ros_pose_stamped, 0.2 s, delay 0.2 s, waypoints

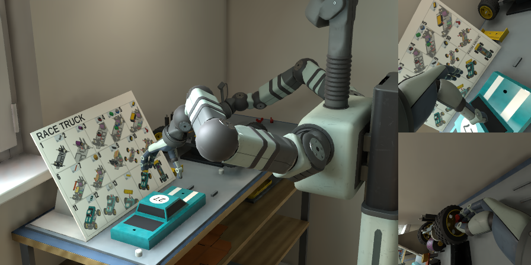R 617 -230 78, 5 100 6, 79 0 -61, 5, tips 12 30 104, 20 48 106, 5 46 104, -8 36 47. L 442 258 114, 0 1 -100, -98 17 1, 81, tips 13 16 99, 17 -95 101, 4 -96 102, -11 -96 99. Base. Camera -366 1506 772, 46 -82 -35, -88 -48 -1
right_pose: {position: {x: 0.6170, y: -0.2296, z: 0.0784}, orientation: {x: -0.624, y: -0.289, z: -0.337, w: 0.644}}
right_gripper: {position: 0.0049}
right_thumb: {thumb_x: 0.0122, thumb_y: 0.0299, thumb_z: 0.1043}
right_index: {index_x: 0.0197, index_y: 0.0483, index_z: 0.1055}
right_middle: {middle_x: 0.0046, middle_y: 0.0465, middle_z: 0.1045}
right_ring: {ring_x: -0.0082, ring_y: 0.0360, ring_z: 0.0470}
left_pose: {position: {x: 0.4422, y: 0.2581, z: 0.1140}, orientation: {x: -0.643, y: 0.766, z: 0.004, w: 0.001}}
left_gripper: {position: 0.0806}
left_thumb: {thumb_x: 0.0130, thumb_y: 0.0162, thumb_z: 0.0995}
left_index: {index_x: 0.0175, index_y: -0.0951, index_z: 0.1008}
left_middle: {middle_x: 0.0036, middle_y: -0.0959, middle_z: 0.1018}
left_ring: {ring_x: -0.0105, ring_y: -0.0959, ring_z: 0.0988}
base: {forward: 0.0000, left: 0.0000, turn_left: 0.000}

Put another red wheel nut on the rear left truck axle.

right_pose: {position: {x: 0.6168, y: -0.2251, z: 0.0784}, orientation: {x: -0.621, y: -0.291, z: -0.341, w: 0.644}}
right_gripper: {position: 0.0000}
right_thumb: {thumb_x: 0.0147, thumb_y: 0.0401, thumb_z: 0.1012}
right_index: {index_x: 0.0180, index_y: 0.0393, index_z: 0.1023}
right_middle: {middle_x: 0.0046, middle_y: 0.0446, middle_z: 0.1032}
right_ring: {ring_x: -0.0082, ring_y: 0.0360, ring_z: 0.0469}
left_pose: {position: {x: 0.4417, y: 0.2592, z: 0.1135}, orientation: {x: -0.643, y: 0.766, z: 0.006, w: 0.000}}
left_thumb: {thumb_x: 0.0130, thumb_y: 0.0164, thumb_z: 0.0994}
left_index: {index_x: 0.0176, index_y: -0.0955, index_z: 0.1004}
left_middle: {middle_x: 0.0034, middle_y: -0.0965, middle_z: 0.1013}
left_ring: {ring_x: -0.0105, ring_y: -0.0961, ring_z: 0.0994}
base: {forward: 0.0000, left: 0.0004, turn_left: 0.000}
